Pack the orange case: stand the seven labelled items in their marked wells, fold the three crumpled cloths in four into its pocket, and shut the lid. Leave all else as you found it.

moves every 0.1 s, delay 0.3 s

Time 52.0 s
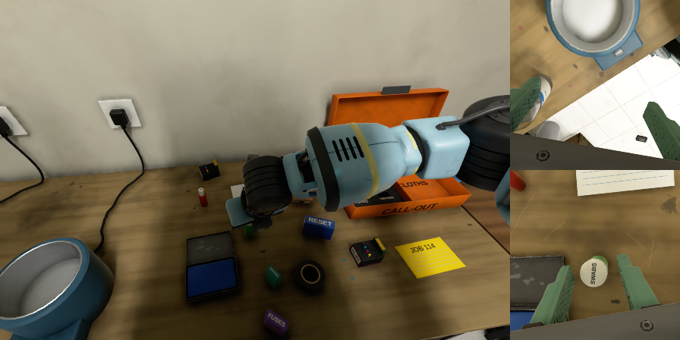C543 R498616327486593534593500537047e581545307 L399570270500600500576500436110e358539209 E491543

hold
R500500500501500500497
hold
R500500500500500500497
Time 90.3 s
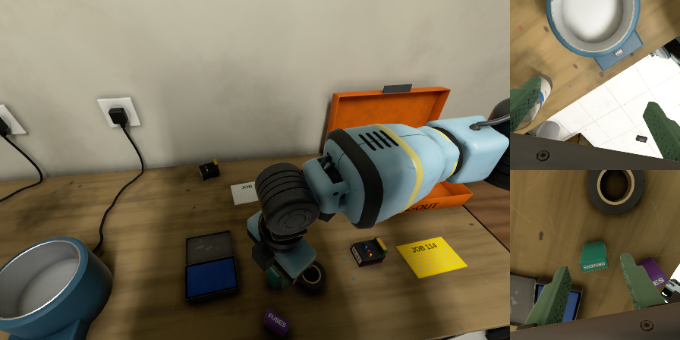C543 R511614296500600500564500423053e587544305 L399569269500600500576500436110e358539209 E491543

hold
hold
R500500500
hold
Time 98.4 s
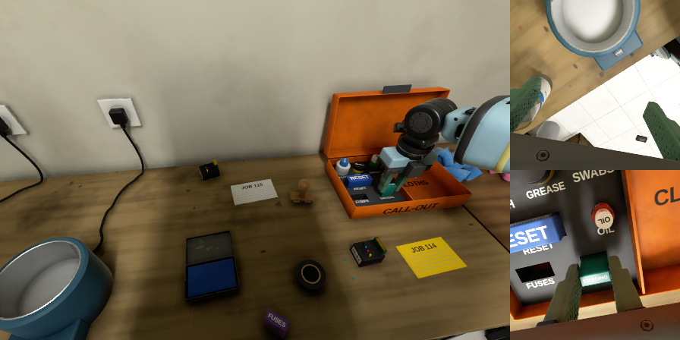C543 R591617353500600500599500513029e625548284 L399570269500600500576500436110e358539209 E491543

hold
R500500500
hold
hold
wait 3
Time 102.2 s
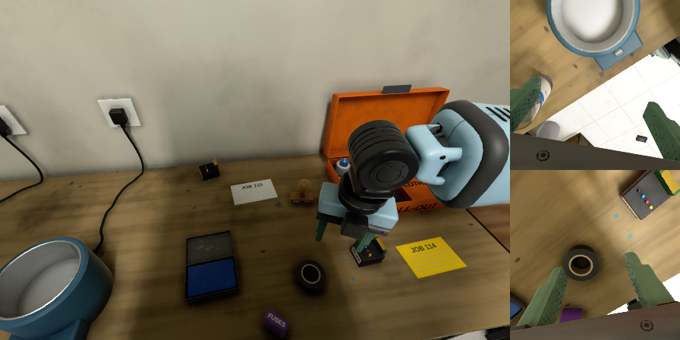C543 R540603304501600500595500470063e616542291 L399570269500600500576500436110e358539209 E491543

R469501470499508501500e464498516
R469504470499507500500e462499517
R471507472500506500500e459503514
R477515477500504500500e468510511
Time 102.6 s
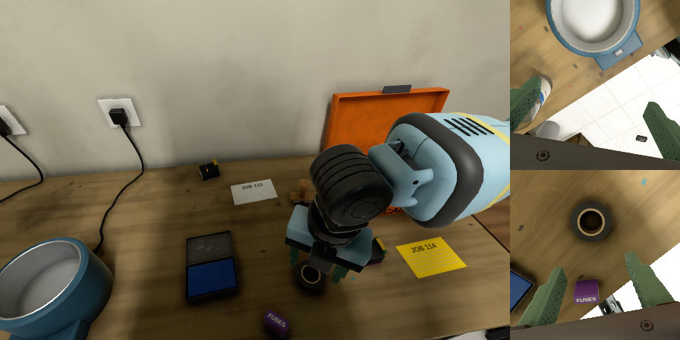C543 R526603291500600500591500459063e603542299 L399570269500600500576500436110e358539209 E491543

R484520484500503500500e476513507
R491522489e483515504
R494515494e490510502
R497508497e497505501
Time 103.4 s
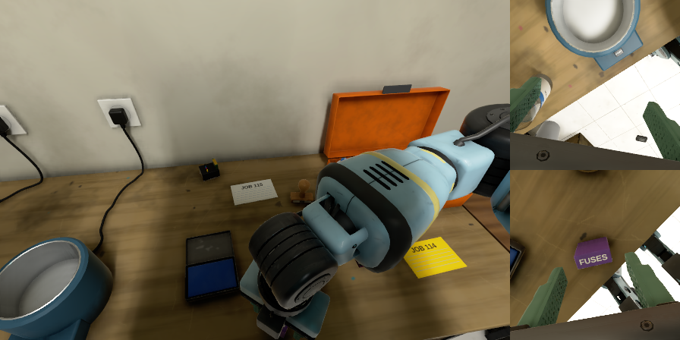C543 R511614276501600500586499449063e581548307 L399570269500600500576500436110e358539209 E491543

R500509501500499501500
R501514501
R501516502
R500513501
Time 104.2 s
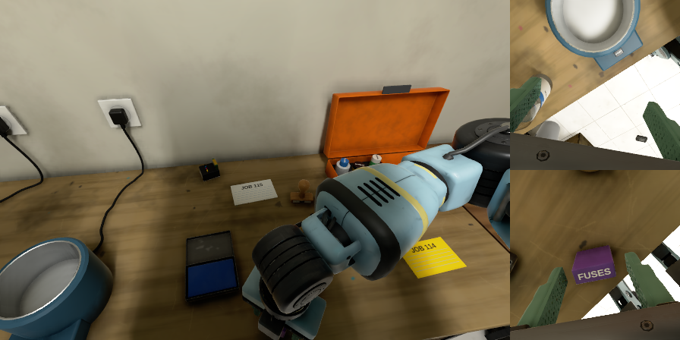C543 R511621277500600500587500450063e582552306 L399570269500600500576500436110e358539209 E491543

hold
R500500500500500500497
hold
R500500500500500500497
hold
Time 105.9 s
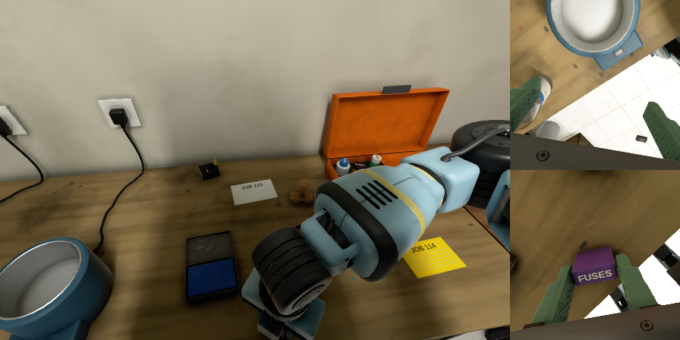C543 R511622277500600500587500450045e582553306 L399570269500600500576500436110e358539209 E491543

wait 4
R501491501
R501480502
R501470503e503478500
R502465504
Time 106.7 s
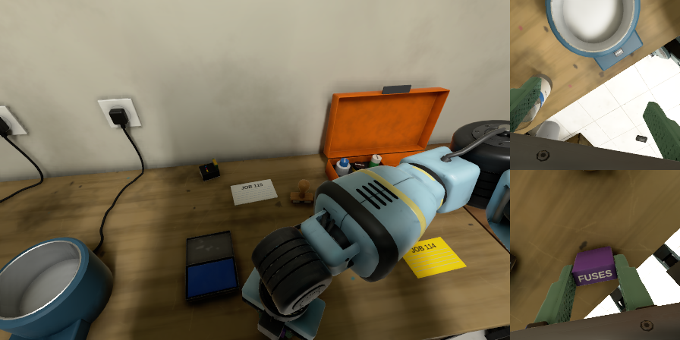C543 R511622277500600500587500450041e582553306 L399570269500600500576500436110e358539209 E491543

R506464509500498500500
R511468515500496500500
R518479522500494500500
R524491528500493500500
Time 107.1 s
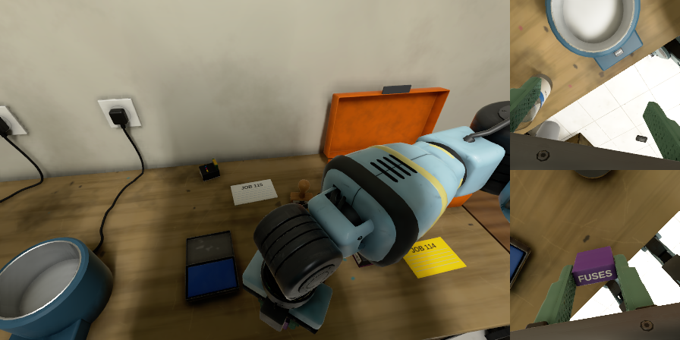C543 R512610278499600500587500450041e584545306 L399570269500600500576500436110e358539209 E491543

R526497531500493500500
R526499531500492500500
R526500531500492500500
R527500531500492499500
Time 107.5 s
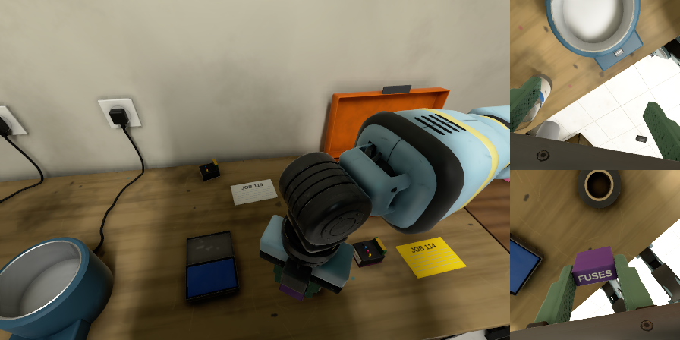C543 R519600287499600500591500458041e596540302 L399570269500600500576500436110e358539209 E491543

R527500531501491499500
R527500532501491500500e520499487
R526500532500492500500e518498488
R526499531500492500500
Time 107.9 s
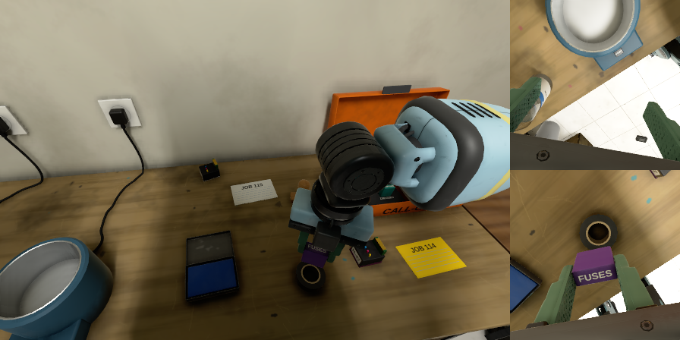C543 R530600301500600499595500468041e608541296 L399570269500600500576500436110e358539209 E491543

R527500531501492500500
R527500531501491500500
R527500531500491499500
R526500531500492499500
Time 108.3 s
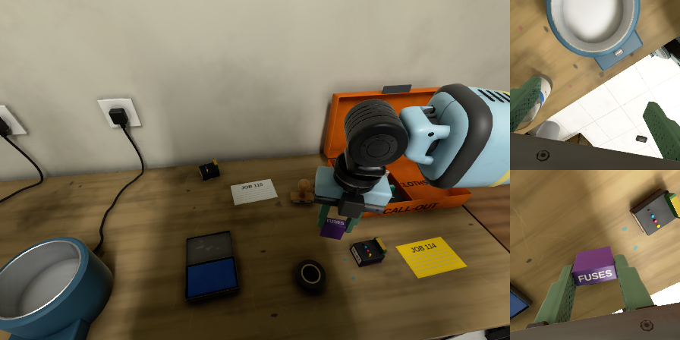C543 R542599314500600499598500481041e616541291 L399570269500600500576500436110e358539209 E491543

R526500531501492500500
R527499531501491500500
R527499531501491500500e501498499
R527500531500492500500e499498501
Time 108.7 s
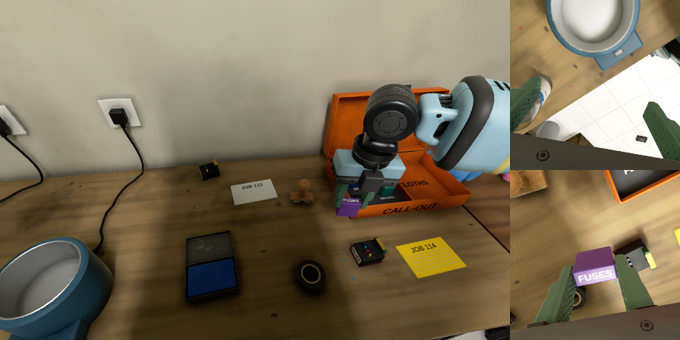C543 R554599328500600499600500493041e620543288 L399570269500600500576500436110e358539209 E491543

R526503530500493499500e497500503
R524508527500494499500
R515516519501495500500
R507525510501497500500
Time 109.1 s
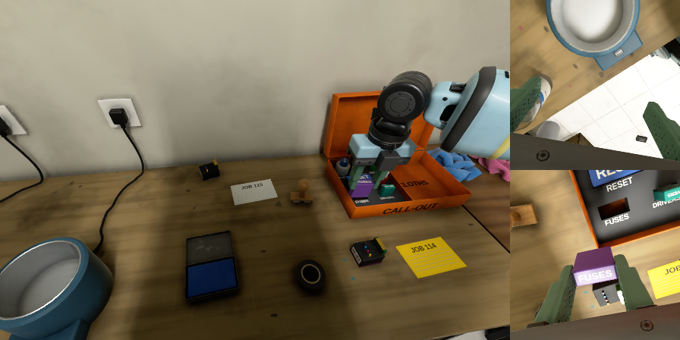C543 R565599341499600499600501506041e621542287 L399570269500600500576500436110e358539209 E491543

R502523504
R500516501
R499508500
R500503500
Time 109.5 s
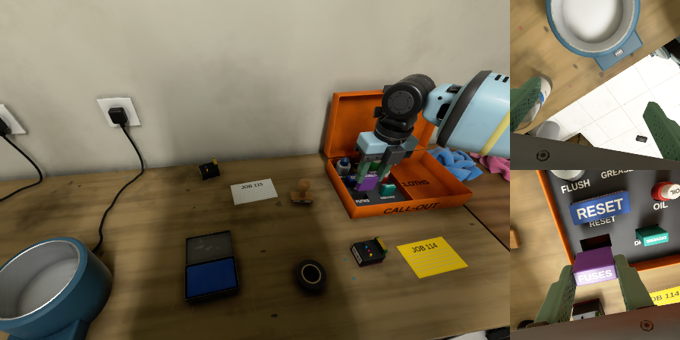C543 R572605350500600499599501514041e620545288 L399569269500600500576500436110e358539209 E491543

hold
hold
R500501500
R500502500
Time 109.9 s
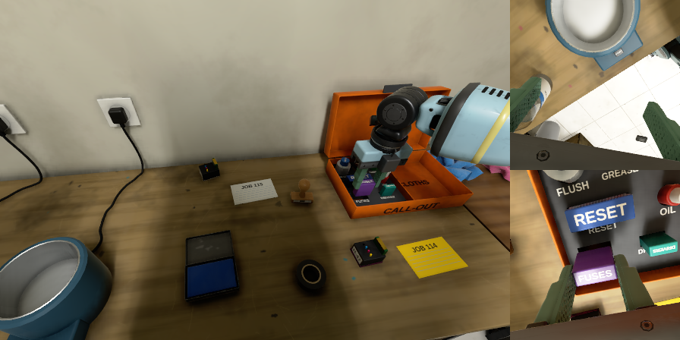C543 R572610350500600499599500514041e619547289 L399569269500600500576500436110e358539209 E491543

R500503500
R500503500
R500503499
R500502499
R500503500
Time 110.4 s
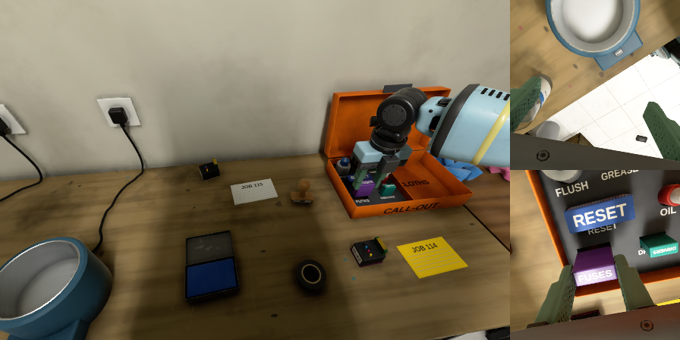C543 R572610350500600500599500514041e619547289 L399569269500600500576500436110e358539209 E491543

R500504500
R500504500
R500504500
R500505500500499500500
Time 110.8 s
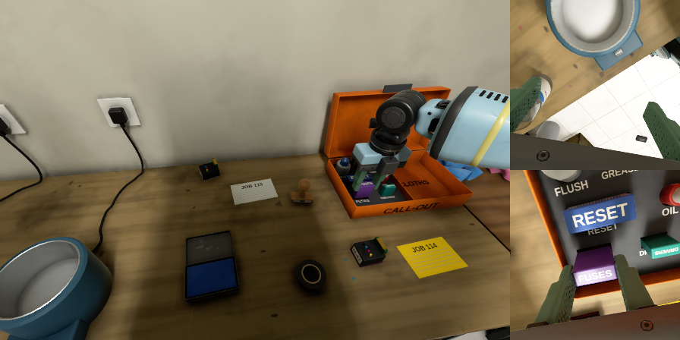C543 R572612350500600500599500514041e619547289 L399569269500600500576500436110e358539209 E491543

R500505500
R500504500
R500504500
R500504500
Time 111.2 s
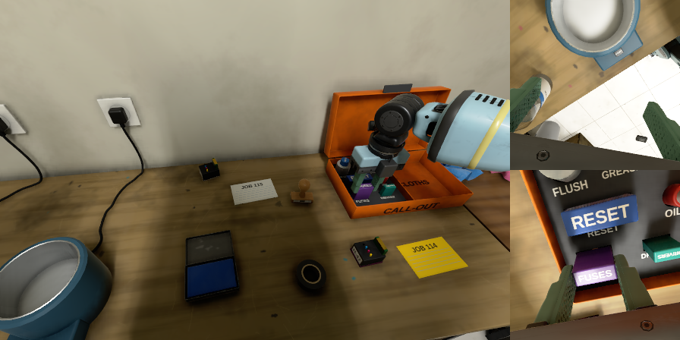C543 R572614350500600499599500514041e619548289 L399569269500600500576500436110e358539209 E491543

R500505500
R500505500
R500505499
R500504500
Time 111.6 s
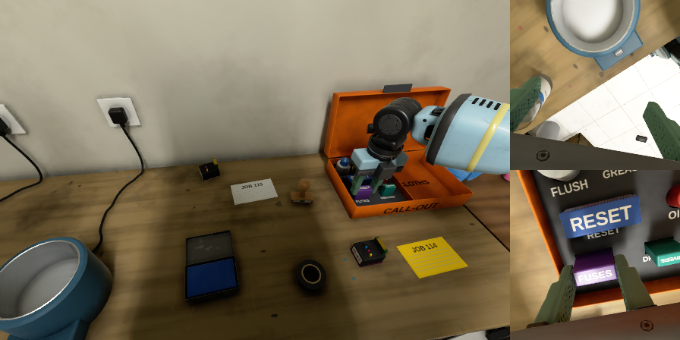C543 R572615350500600500599500514041e619549289 L399569269500600500576500436110e358539209 E491543

R500504500
R500504500
R500504500e499498500
R500504500
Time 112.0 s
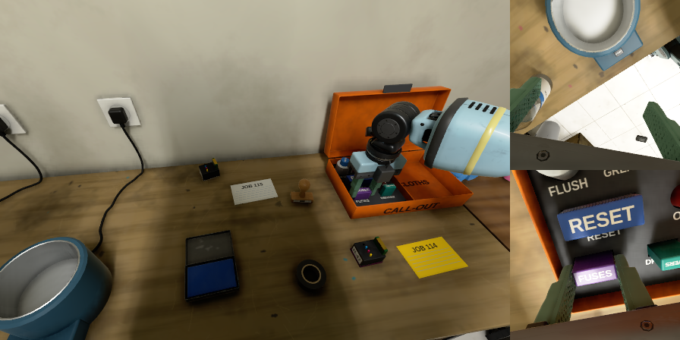C543 R572618350500600499599500514041e619550289 L399569269500600500576500436110e358539209 E491543

R500502500
hold
R500500500 L500499500
hold
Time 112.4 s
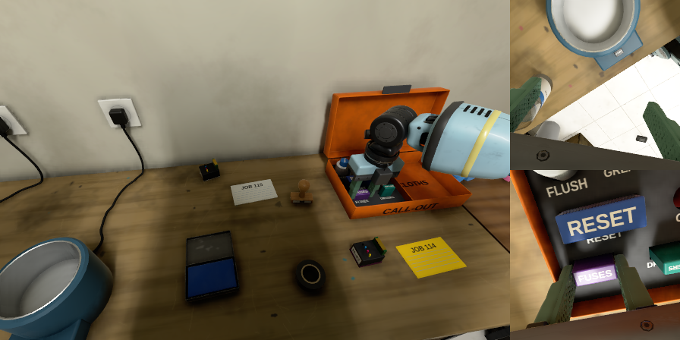C543 R572620351500600500599500514042e618551289 L399570269500600500576500436110e358539209 E491543

hold
hold
hold
hold
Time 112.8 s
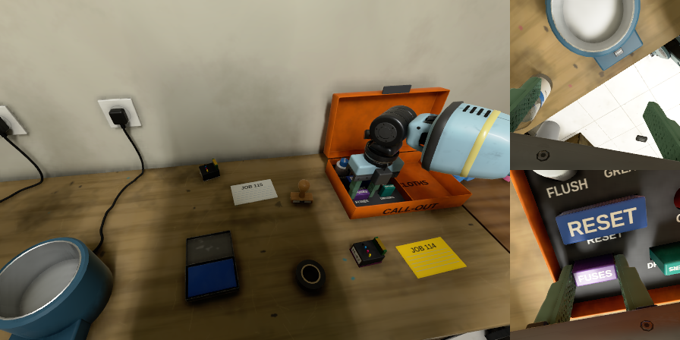C543 R572620350500600500599500514041e618551289 L399570269500600500576500436110e358539209 E491543

R501500499500500500506
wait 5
R500490500
R499478501
R498467501501500500500 L500500500
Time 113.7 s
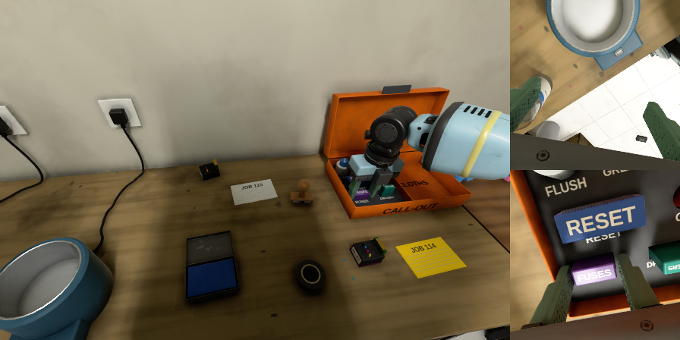C543 R572620350500600500599500514047e619551289 L399570269500600500576500436110e358539209 E491543

R496461498501500500513
R491460492502501500500
R486463486503501500500e506482494
R481467481505500501500
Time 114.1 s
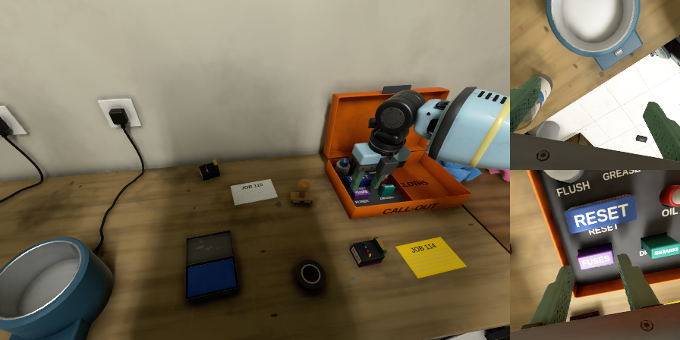C543 R572609350500600500599500514049e619548289 L399570269500600500576500436110e358539209 E491543

R478469479506500501500
R477471477506500501500
R477471478506500501500
R480474479506500501500
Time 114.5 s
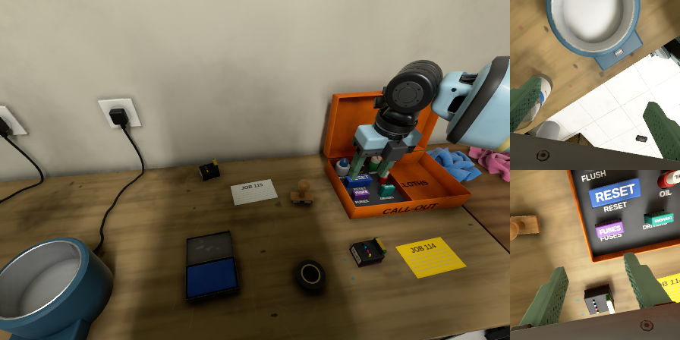C543 R565594344499600507599500514060e622541286 L399570269500600500576500436110e358539209 E491543

R482477482505500501500
R487483487503500501500
R491488491502500501500
R495494495
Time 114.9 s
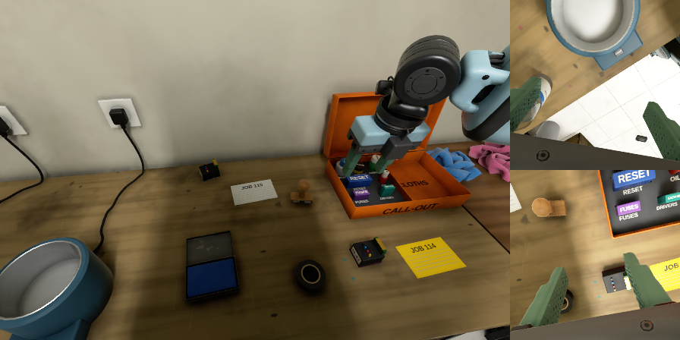C543 R556582334498599517599499514060e623537285 L399570269500600500576500436110e358539209 E491543

hold
hold
hold
E493500
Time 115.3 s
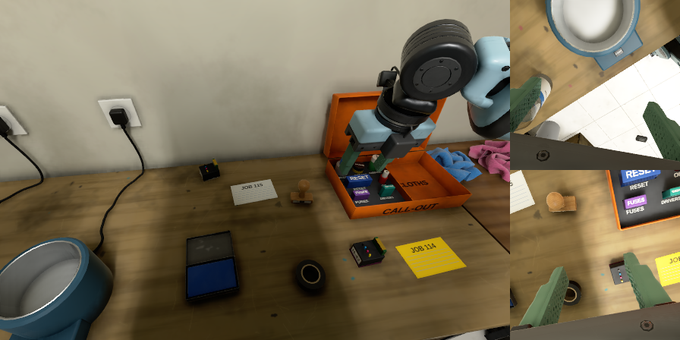C543 R553577331497598520599500513060e623535284 L399570269500600500576500436110e358539209 E491543

E471501
E440503
E406504
E379506
E362506
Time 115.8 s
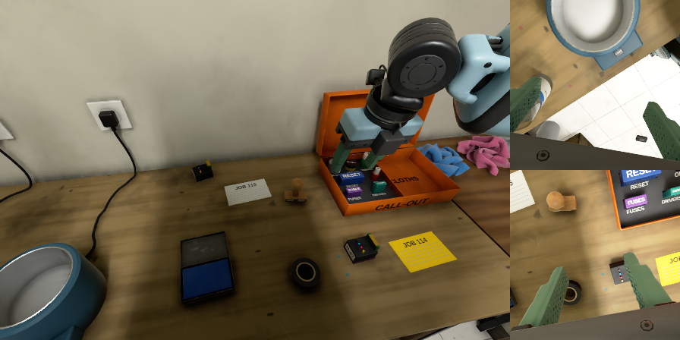C543 R546577334496598519598500520060e619535292 L397570263500600500580500440110e360539200 E488543

E359507
E370506
E394505
E428503
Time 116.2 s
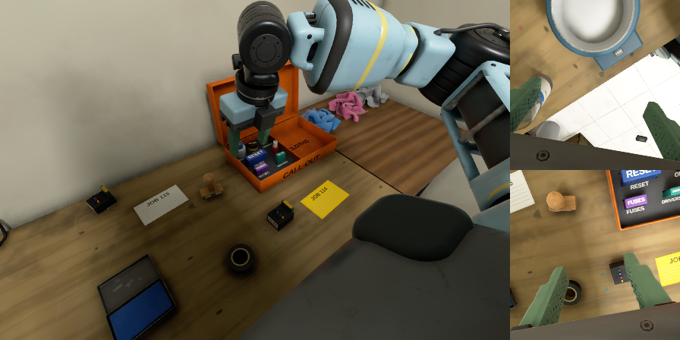C545 R489577342487598515576500565060e572534342 L393569207500600500599500488110e391538134 E458545

hold
hold
hold
hold
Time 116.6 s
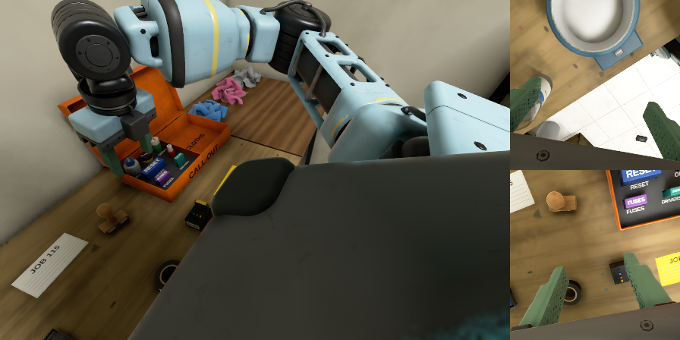C546 R441576326482598508541500591060e517534361 L413569163500600500595500531110e442538096 E433546

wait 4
B500498500
B500495500
B500492500
B500489500
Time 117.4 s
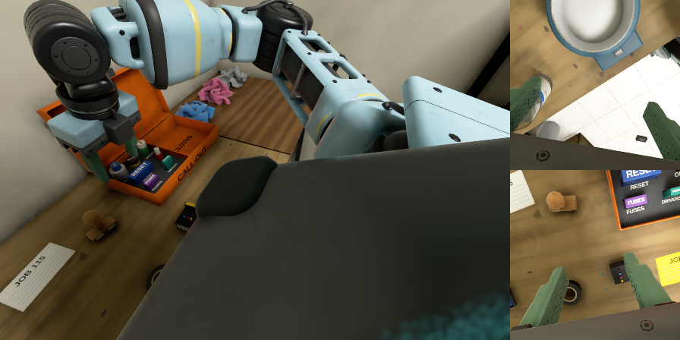C546 R438576324482598507538500593060e513534362 L415569160500600500594500534110e446538095 E431546

B500487500
B500485500
B500483500
B499480500
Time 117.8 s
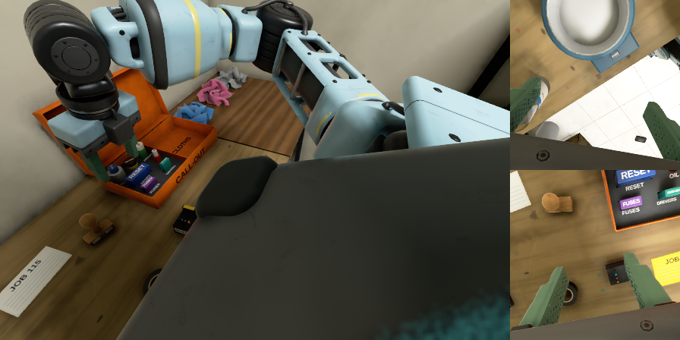C546 R438576324482598507538500593060e513534362 L415569160500600500594500534110e446538095 E431546

B499478500
B500476500
B500474500
B500472500
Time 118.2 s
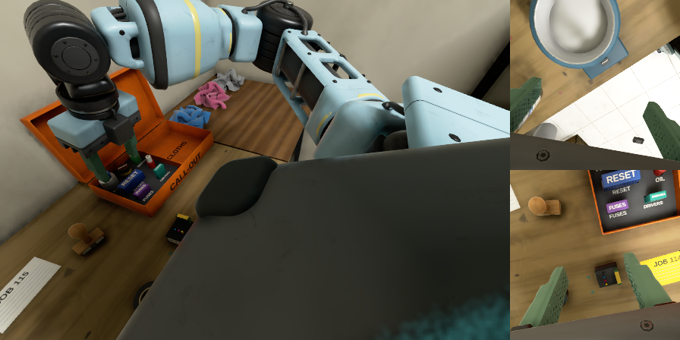C546 R438576324482598507538500593060e513534362 L415569160500600500594500534110e446538095 E431546

B500470500
B499468500
B499467500
B499465500
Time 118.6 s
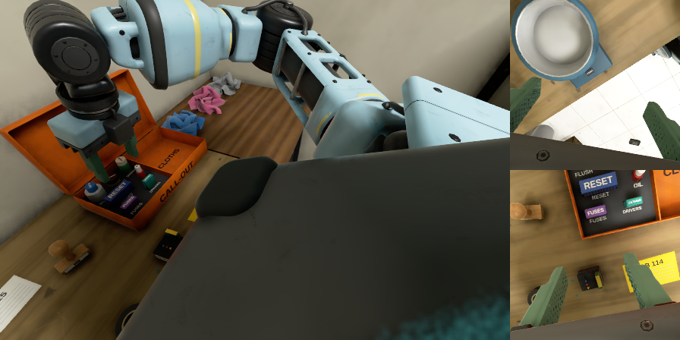C546 R438576324482598507538500593060e513534362 L415569160500600500594500534110e446538095 E431546

B500464500
B500463500
B500462500
B499462500
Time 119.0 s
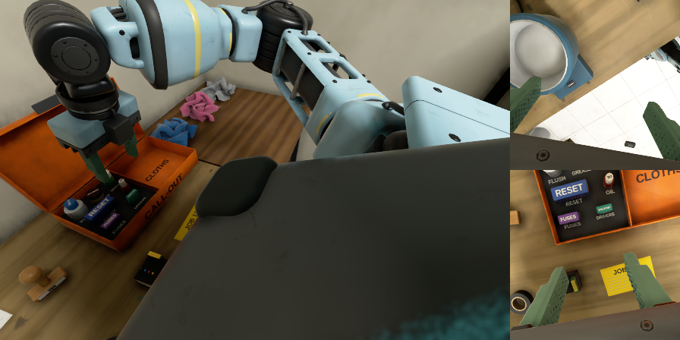C546 R438576324482598507538500593060e513534362 L415569160500600500594500534110e446538095 E431546

B499461500
B499460500
B500460500
B500460499
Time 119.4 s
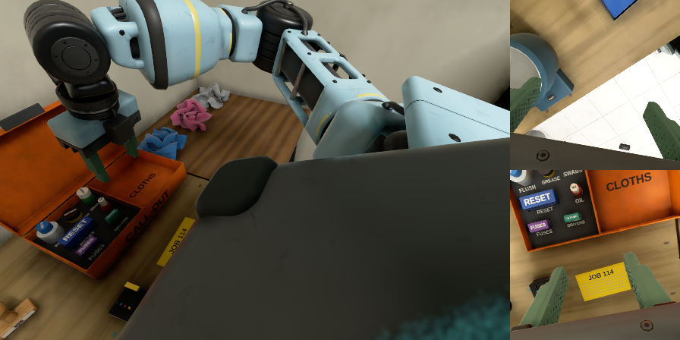C546 R438576324482598507538500593060e513534361 L415569160500600500594500534110e446538094 E431546

B499460499
B499461500
B500461500
B500461500
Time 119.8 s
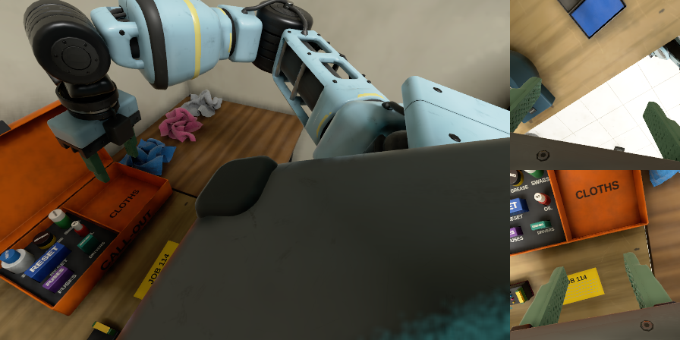C546 R438576324482598507538500593060e513534362 L415569160500600500594500534110e446538094 E431546

B499462500
B499463500
B500464500
B500465500
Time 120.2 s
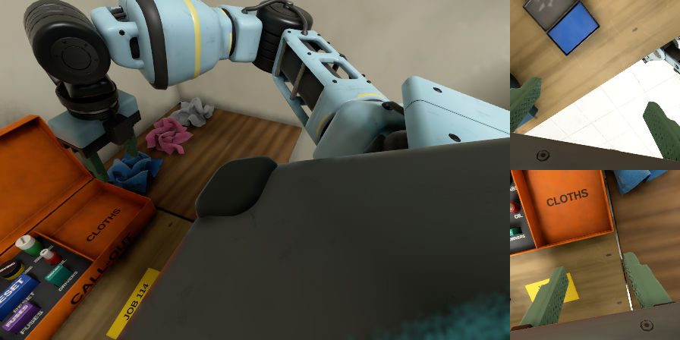C546 R438576324482598507538500593060e513534362 L415569160500600500594500534110e446538095 E431546

B500467500
B499468500
B499470500
B500472500
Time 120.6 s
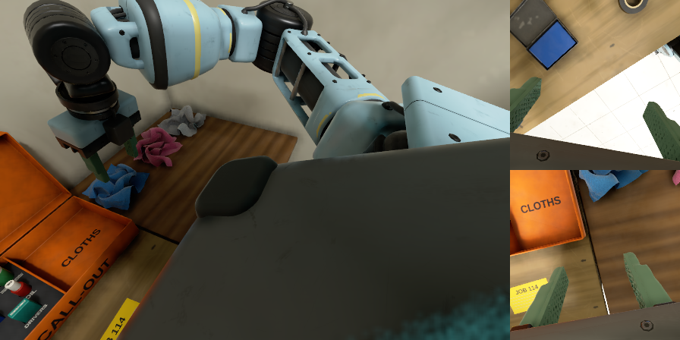C546 R438576324482598507538500593060e513534362 L415569160500600500594500534110e446538094 E431546

B500473500
B500475500
B500478500
B499480500
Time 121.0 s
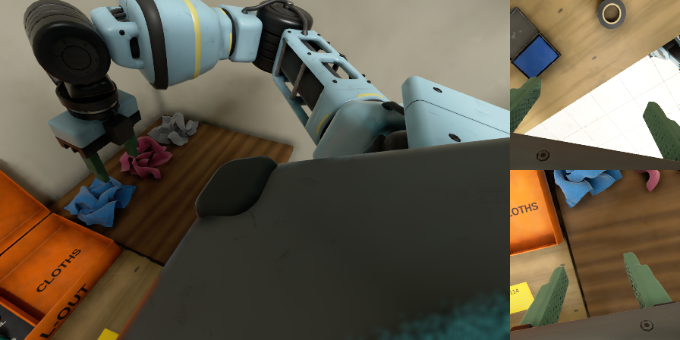C546 R438576324482598507538500593060e512534362 L415569160500600500594500534110e446538094 E431546

B499482500
B500484500
B500487500
B500490500
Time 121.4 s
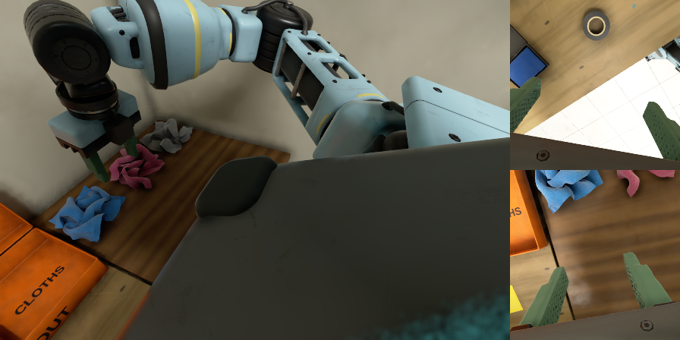C546 R438576324482598507538500593060e513534361 L415569160500600500594500534110e446538094 E431546

B500492500
B500494500
hold
hold
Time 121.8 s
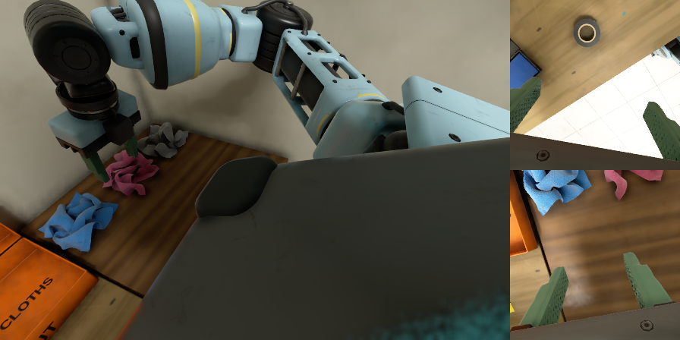C546 R438577324482598507538500593060e513534361 L415569160500600500594500534110e446538094 E431546

hold
E502500
E518500
E547500
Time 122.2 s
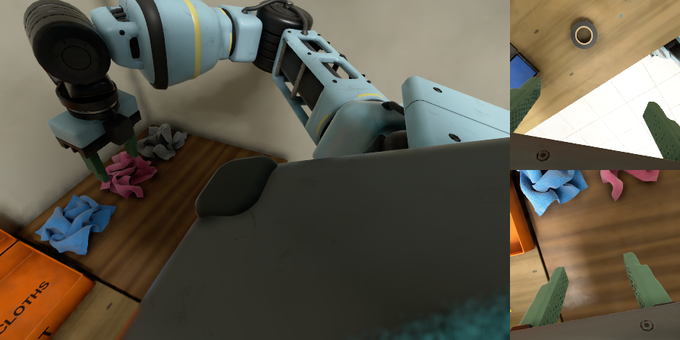C546 R438577324482598507538500593060e513534361 L415569160500600500594500534110e446538094 E431546

E581500
E607500
E617500
E608500
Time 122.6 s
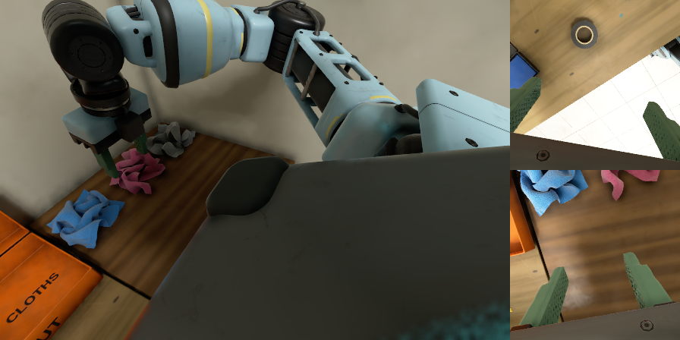C546 R445576328482598508544500590060e522534360 L410569166500600500596500528110e437538099 E435546

E582500
hold
hold
hold
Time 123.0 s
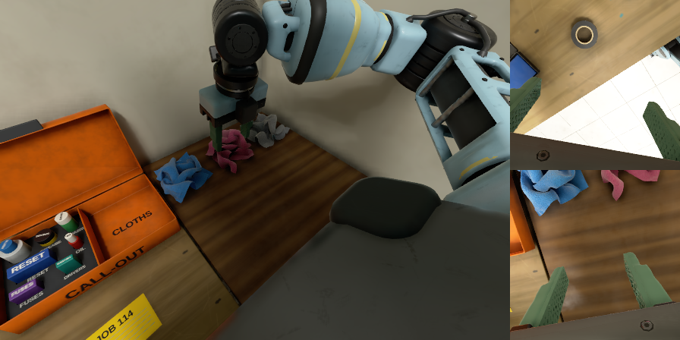C546 R496576343488598515580500560060e579534337 L392569214500600500598500482110e386538141 E462546

hold
hold
hold
hold
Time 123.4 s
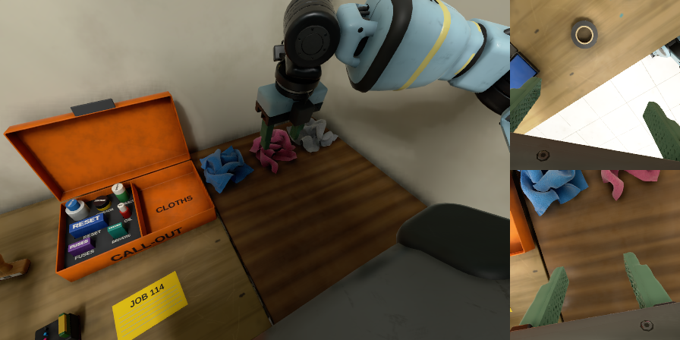C546 R514576343491598517588500547060e596534323 L391569232500600500594500466110e373538161 E471546

B500500497
B500503487
B500507471
B500512454
B500515442
B500516436
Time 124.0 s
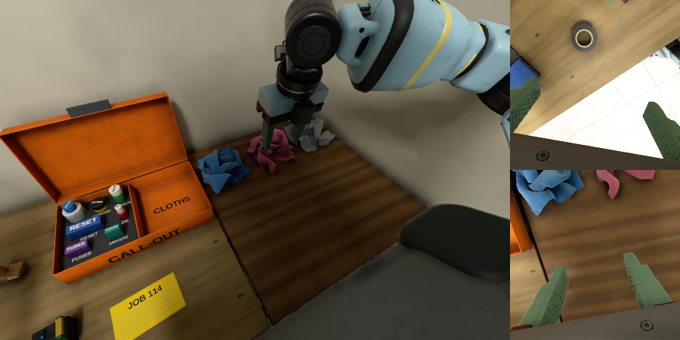C546 R514577342491598517588500547060e595534324 L391569232500600500594500466110e374538160 E471546

B500516434
B500516438
B499514447
B499510460
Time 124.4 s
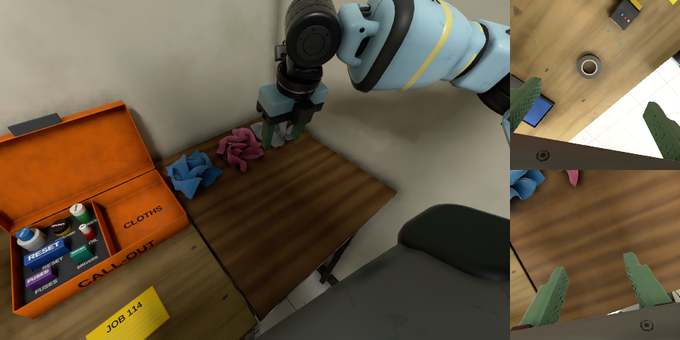C546 R515576343491598517588500547060e594534326 L391569232500600500594500466110e375538159 E471546

B500505476
hold
hold
hold
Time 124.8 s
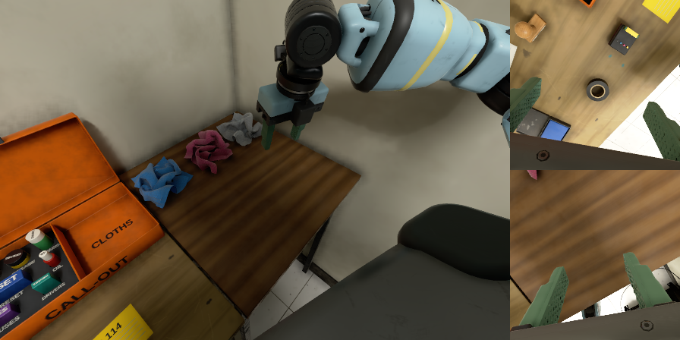C546 R515576343491598517588500547060e596534324 L391569232500600500594500466110e374538161 E471546

hold
hold
hold
E501500
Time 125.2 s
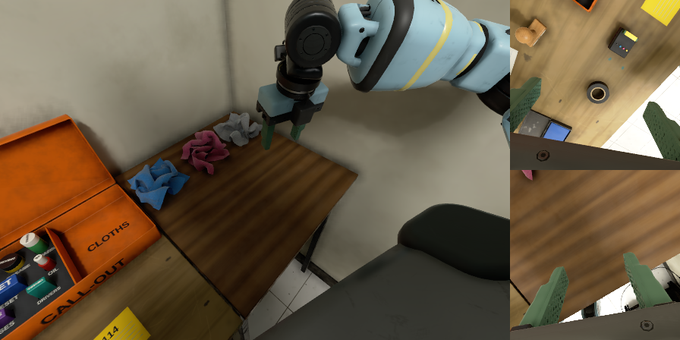C546 R514576343491598517588500547060e596534323 L391569232500600500594500466110e373538162 E471546

E514502
E540505
E568509
E583510
E575509
E549506
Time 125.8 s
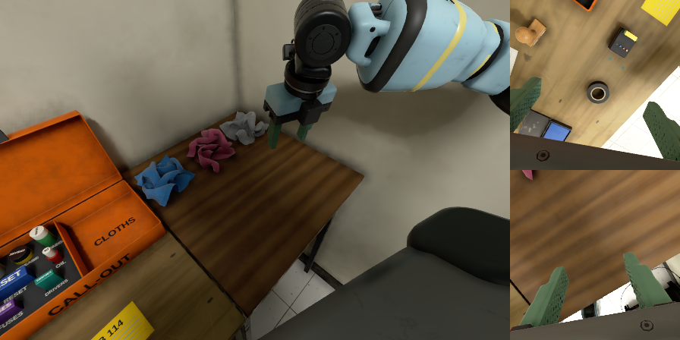C546 R521576342492598518591500542060e601534318 L392569238500600500592500461110e370538169 E475546

hold
hold
hold
hold
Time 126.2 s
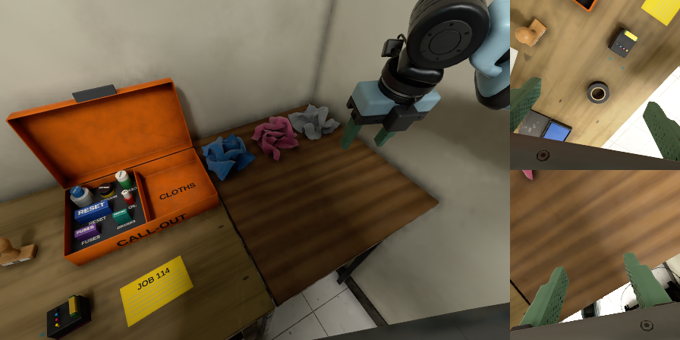C548 R555575331498598519599500511060e624533283 L400568272500600500575500434110e358537213 E493548

hold
hold
R491503503500498500497
R482507507500495500500
R473510510499492500500
